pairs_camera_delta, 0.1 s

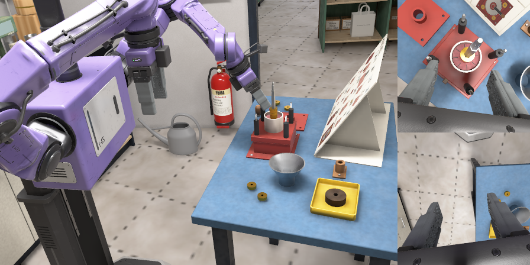R -93 -68 827, 11 86 49, 22 -51 83, 66. L 193 -102 1206, 56 67 48, 16 48 -86, 72. Base. Camera 710, -11 -86 -50

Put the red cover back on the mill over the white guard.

R: position x=+0 y=+0 z=+0 rotation rx=+0.0 ry=+0.0 rz=-0.1 | L: position x=-16 y=-54 z=+2 rotation rx=-0.3 ry=-0.7 rz=+1.3 | base forward=+0 left=+0 turn_left=+0.0
